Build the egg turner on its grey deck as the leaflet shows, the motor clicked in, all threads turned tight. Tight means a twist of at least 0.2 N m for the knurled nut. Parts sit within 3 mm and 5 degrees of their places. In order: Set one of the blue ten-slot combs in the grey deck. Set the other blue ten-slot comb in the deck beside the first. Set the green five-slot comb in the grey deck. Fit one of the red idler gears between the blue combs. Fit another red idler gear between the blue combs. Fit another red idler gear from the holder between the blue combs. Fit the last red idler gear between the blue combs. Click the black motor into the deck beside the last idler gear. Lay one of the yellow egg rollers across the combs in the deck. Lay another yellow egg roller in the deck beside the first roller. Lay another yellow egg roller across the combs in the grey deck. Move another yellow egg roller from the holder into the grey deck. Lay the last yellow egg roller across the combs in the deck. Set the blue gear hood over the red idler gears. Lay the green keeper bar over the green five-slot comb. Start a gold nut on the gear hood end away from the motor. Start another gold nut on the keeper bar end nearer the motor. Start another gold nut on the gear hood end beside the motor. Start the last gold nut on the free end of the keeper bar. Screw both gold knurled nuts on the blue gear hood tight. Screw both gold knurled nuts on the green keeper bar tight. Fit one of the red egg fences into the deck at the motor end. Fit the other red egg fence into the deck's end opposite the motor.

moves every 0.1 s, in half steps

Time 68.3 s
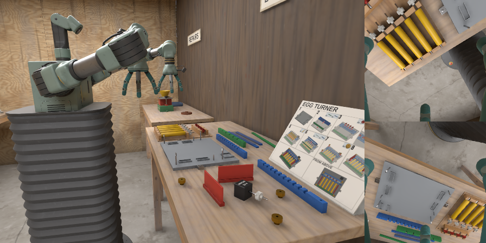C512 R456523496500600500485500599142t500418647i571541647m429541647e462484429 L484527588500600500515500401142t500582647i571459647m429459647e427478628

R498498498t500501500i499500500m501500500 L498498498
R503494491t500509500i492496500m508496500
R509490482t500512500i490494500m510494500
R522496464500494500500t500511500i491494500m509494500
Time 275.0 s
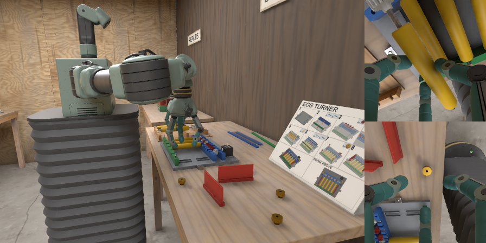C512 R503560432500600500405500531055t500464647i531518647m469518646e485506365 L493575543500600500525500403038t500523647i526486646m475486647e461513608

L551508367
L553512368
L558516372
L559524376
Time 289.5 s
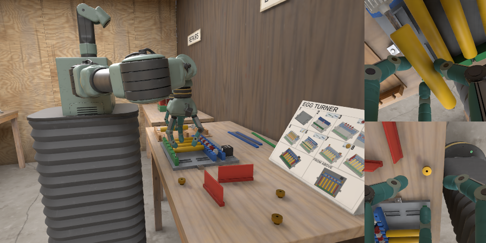C512 R503560432500600500405500531055t500464647i531518647m469518646e485506365 L492574545500600500524500403037t500522647i525485647m476485647e459513610

L540504363
L545504364
L549506365
L553510368
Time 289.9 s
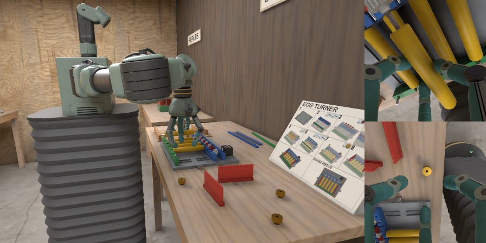C512 R503560432500600500405500531055t500464647i531518647m469518646e485506365 L500576523499600500524500403037t500522647i525485647m476485647e475515591

L554514370
L557522374
L553528379
L545538400
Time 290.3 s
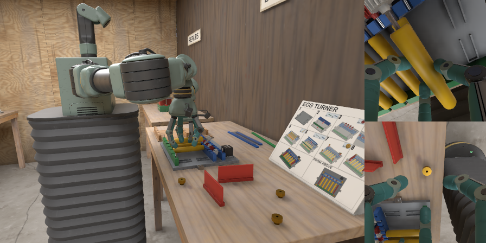C512 R503560432500600500405500531055t500464647i531518647m469518646e485506365 L509580502499600500524500403037t500522647i525485647m476485647e485517571

L534544427
L521536458
hold
hold
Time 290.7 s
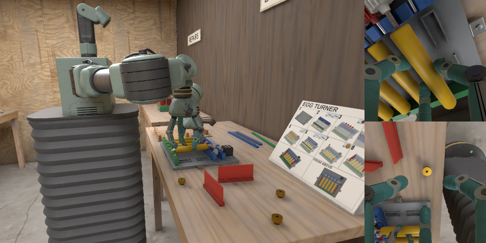C512 R503560432500600500405500531055t500464647i531518647m469518646e485506365 L513585495499600500524500403037t500522647i525485647m476485647e488521560

hold
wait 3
L496498503
L497498505
hold
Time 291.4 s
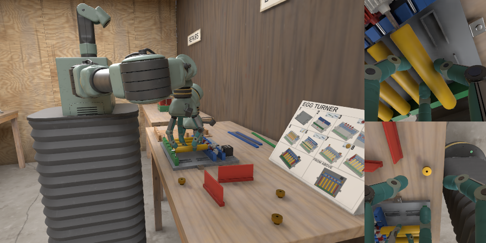C512 R503560432500600500405500531055t500464647i531518647m469518646e485506365 L513585495500600500524500403037t500522647i525485647m476485647e488521560

hold
hold
L498502500500498500500
L500506500500498502500
hold
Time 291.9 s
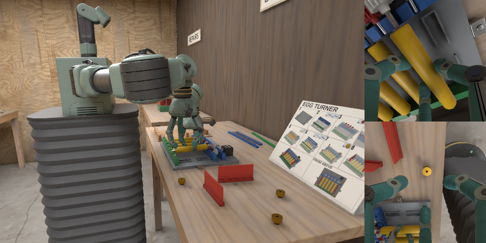C512 R503560432500600500405500531055t500464647i531518647m469518646e485506365 L513586495500600500525500403037t500522647i525485647m476485647e488521560

L498506500
L498506500
L496506501
L498508500
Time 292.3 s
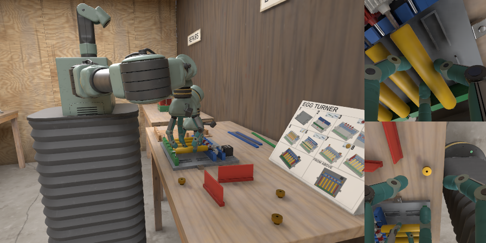C512 R503560432500600500405500531055t500464647i531518647m469518646e485506365 L513587495499600500525500403037t500522647i525485647m476485647e488522560

L496508501
L498510500
L498512502
L498510502
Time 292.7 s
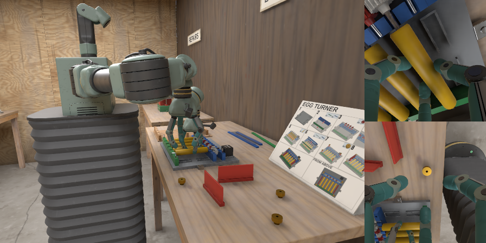C512 R503560432500600500405500531055t500464647i531518647m469518646e485506365 L513589495499600500525500403037t500522647i525485647m476485647e488523560

L498508502
L498504500
hold
hold
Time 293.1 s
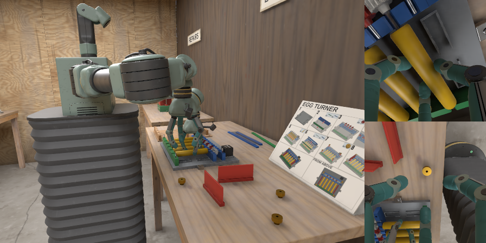C512 R503560432500600500405500531055t500464647i531518647m469518646e485506365 L513590495499600500525501403037t500522647i525485647m476485647e488524560

hold
Lt500499500i500501500m500501499
Lt500499500m500501500
Lt500501500i501500500m499500500
Lt500501499i502499500m498499500
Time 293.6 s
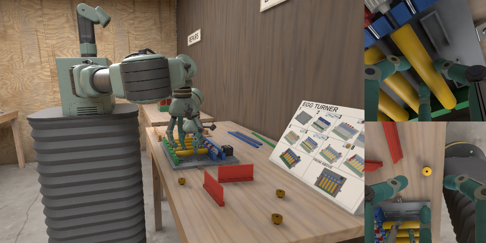C512 R503560432500600500405500531055t500464647i531518647m469518646e485506365 L513590495499600500525500403039t500523648i525484647m475484647e488524560

Lt500503499i503499500m497499500
Lt500504500i504498500m496498500
Lt500512500i508496500m493497500
Lt500510500i506497500m495498500
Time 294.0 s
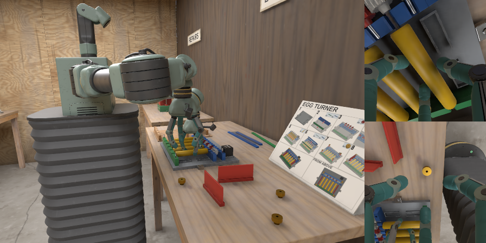C512 R503560432500600500405500531055t500464647i531518647m469518646e485506365 L513590495499600500525500403048t500528647i529482647m471482648e488524560

Li503500499m498500499
Li498502499m501501499
Li498502500
hold
hold
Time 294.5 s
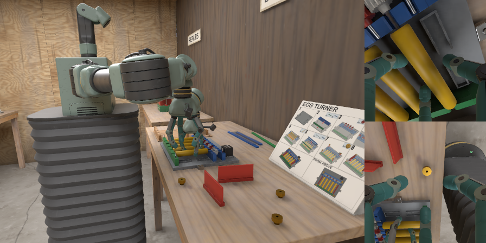C512 R503560432500600500405500531055t500464647i531518647m469518646e485506365 L513590495499600500525500403055t500536647i531482647m469482647e488524560

R500488490t500492500i507504500m493504500 L498482502
R504482475500502500500t500483500i514508500m485508500 L497462505
R511484447500510500500t500478500i519511500m480511500 L489442518500496500500
R516496422500518500500 L476432537500490500500t500499500e494468544
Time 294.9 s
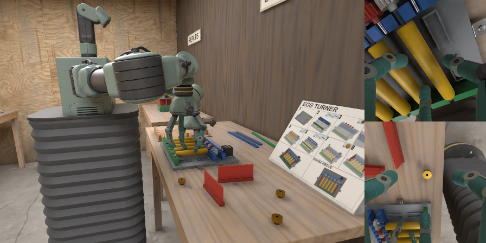C512 R504558427500600500406500534090t500446647i545526647m454526647e482505363 L512584496499600500526500403055t500536647i531482647m469482647e488521561

R522512398500528500500 L461434566500482500500
R526524384500534500500 L449442590500474500500
R529530377500536500500 L440452608500468500500
R528534375500536500500 L435458613500464500500
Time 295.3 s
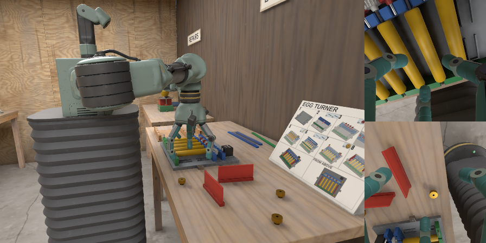C512 R509562409499600501413499550101t500441647i550529647m449529646e468507354 L505575510499600500539500408054t500535647i531482647m469482647e484517574

R528536373500536500500i501500500 L432462616500462500500
R528534373498536498500 L433462616500462500500
R527534377498536498500 L434464618500464500500
R525530390498532498500 L434464618500464500500
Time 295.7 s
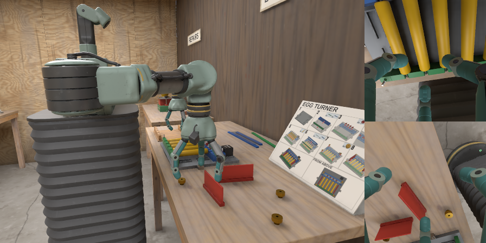C512 R513568388499600501425499566101t500441647i551529647m449529646e457508349 L495569529500600499557499418054t500535647i531482647m469482647e474514593

R517520424498524498500 L434464618500464502500
R507510458 L433464616502464502500e404488599
L433464616502464502500
L432464616502464500500
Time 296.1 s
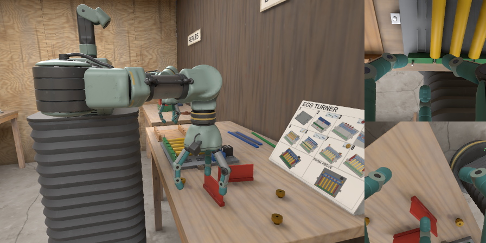C512 R515570381500600500431500572101t500441647i551529647m449529646e453509347 L484564548500600500573500431054t500535647i531482647m469482647e459512610

L432464616500464500500
L433464616500464500500
L435468613500464500500
L437474611502466502500
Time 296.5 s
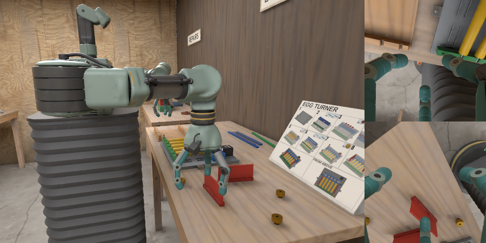C512 R515570381500600500431500572101t500441647i551529647m449529646e453509347 L474558567500600499585499448054t500535647i531482647m469482647e438509623

L446492593502472502500
L456510573502482502500
R500498500 L471516544
L486510523500496500500
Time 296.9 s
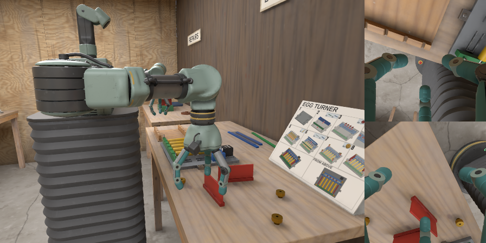C512 R515570381500600500431500572101t500441647i551529647m449529646e453509347 L468559578500600500590500457054t500535647i531482647m469482647e421508629

hold
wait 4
L498500498
L500500498
hold
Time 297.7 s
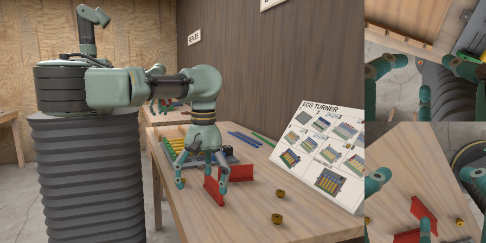C512 R515570381500600500431500572101t500441647i551529647m449529646e453509348 L467559578500600500590500457054t500535647i531482647m469482647e420509629

hold
hold
B500500501
B499499506
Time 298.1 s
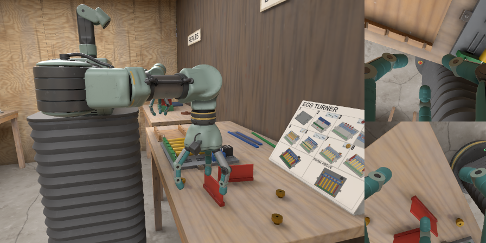C512 R515570381500600500431500572101t500441647i551529647m449529646e453509348 L467559578500600500590500457054t500535647i531482647m469482647e420509629

B499497516
B498494528
B497491540
B496489551
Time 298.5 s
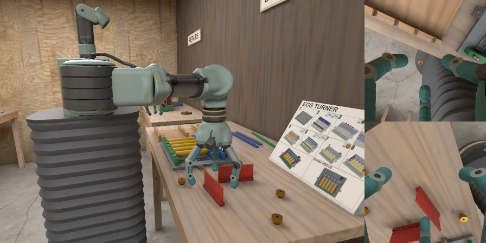C512 R524570389500600500425500566101t500441647i551529647m449529646e463509349 L459560581500600500594500466054t500535647i531482647m469482647e409509628

B495487560
B494485568
B494484574
B495483579
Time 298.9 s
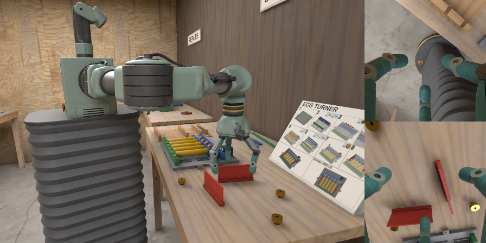C512 R540570408500600500413500549101t500441647i551529647m449529646e487509357 L437559583500600500599500485054t500535647i531482647m469482647e381509620

B494482581
B494482582
B494483580
B495483577
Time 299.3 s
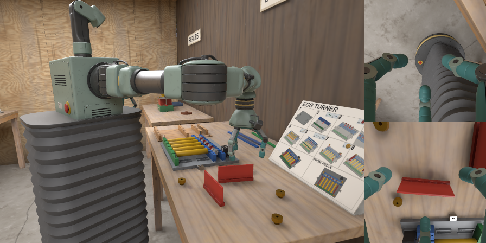C512 R554570435500600500404500527101t500441647i551529647m449529646e515509373 L413559581500600500600500509054t500535647i531482647m469482647e350509604

B495484572
B495486566
B495488558
B496490548
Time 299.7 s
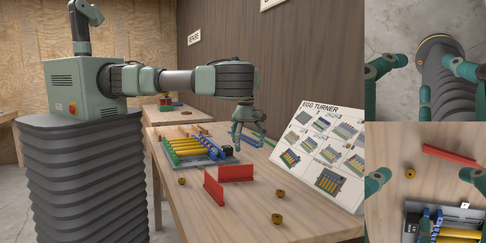C512 R560570457500600500400500509101t500441647i551529647m449529646e534509390 L395559575500600500596500527054t500535647i531482647m469482647e328509585

B497492537
B498495525
B499497513
L498500498 B499498507
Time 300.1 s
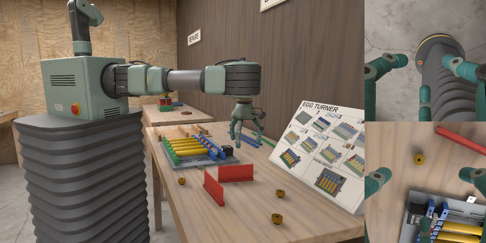C512 R562570465500600500400500503101t500441647i551529647m449529646e541509398 L389559573500600500594500533054t500535647i531482647m469482647e320509576

B499497511
B497493523
B496489536
B494486547
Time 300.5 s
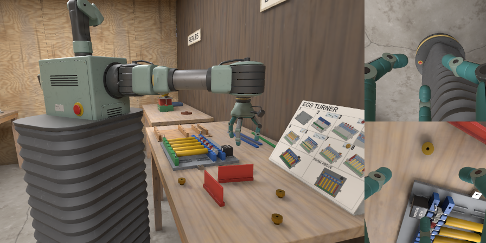C512 R563570474500600500400500495101t500441647i551529647m449529646e546509404 L383560568500600500592500540054t500535647i531482647m469482647e315509568

B494483556
B493481564
B492479572
B491478577
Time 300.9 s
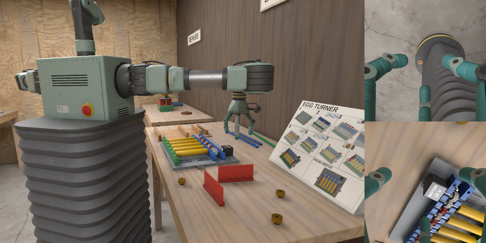C512 R563570497500600500403500476101t500441647i551529647m449529646e559509423 L368560554500600500582500557054t500535647i531482647m469482647e302509543

B491476580
B492475581
B492475581
B492477579
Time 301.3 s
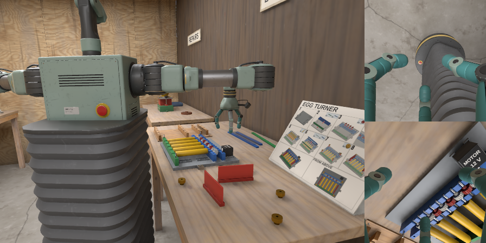C512 R558570524500600500411500454101t500441647i551529647m449529646e571509452 L355559534500600500567500574054t500535647i531482647m469482647e293509508

B492478575
B493480569
B493482561
B494485551
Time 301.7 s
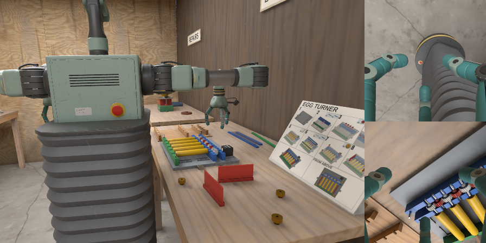C512 R548570545500600500422500438101t500441647i551529647m449529646e575509478 L347560516500600500551500586054t500535647i531482647m469482647e291509477

B495488541
B497491530
B498495518
hold
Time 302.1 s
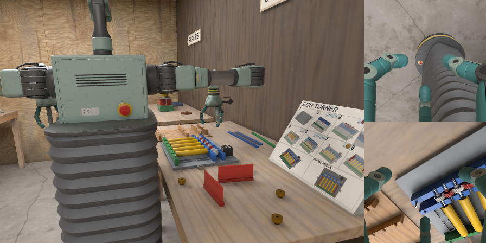C512 R543570552500600500427500432101t500441647i551529647m449529646e575509490 L345559508500600500544500590054t500535647i531482647m469482647e293509462

hold
hold
hold
hold
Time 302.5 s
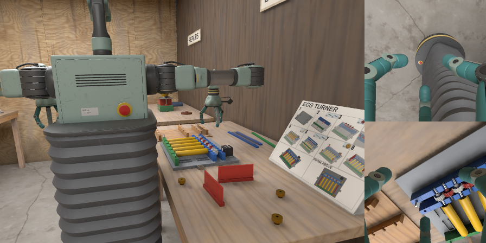C512 R543570552500600500426500432101t500441647i551529647m449529646e575509490 L345560508500600500545500590054t500535647i531482647m469482647e293509462

R528508507500508500500
R556516518500516500500
R589526529500526500500
R606530534500530500500
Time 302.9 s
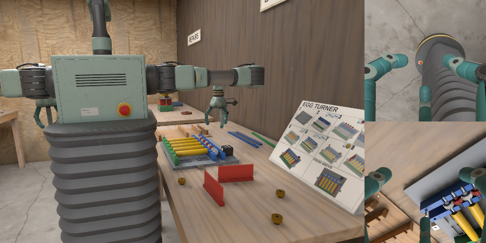C512 R552573555500600500421500439101t500441647i551529647m449529646e575509489 L345560508500600500545500590054t500535647i531482647m469482647e293509462

R616534536500534500500
R621536537502534500500
R621536537502536498500
R621536539502534498500
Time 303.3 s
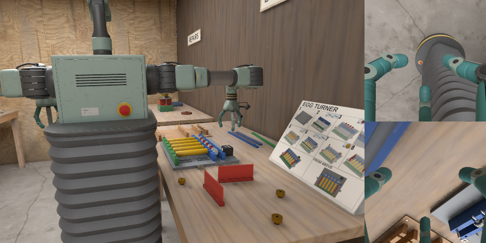C512 R572579562500600500410500456101t500441647i551529647m449529646e575510492 L345560508500600500545500590054t500535647i531482647m469482647e293509462

R617540538500534498500
R610544537500532500500
R590548528502524498500
R567548522502516498500
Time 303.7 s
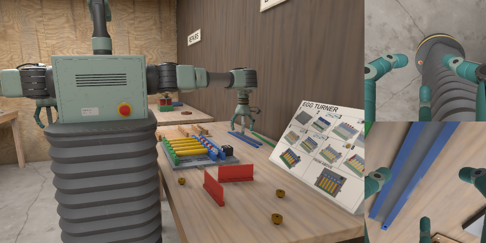C512 R589586568500600499404499471101t500441647i551529647m449529646e571512500 L345560509500600500545500590054t500535647i531482647m469482647e293509462

R539536511
hold
hold
hold
hold
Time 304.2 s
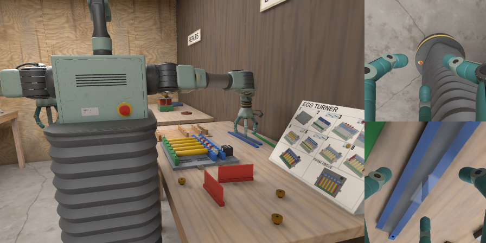C512 R592590569500600500404500473101t500441647i551529647m449529646e569515504 L345560508500600500545500590054t500535647i531482647m469482647e293509462

R500508500
R500520502
R500532502
R500536500
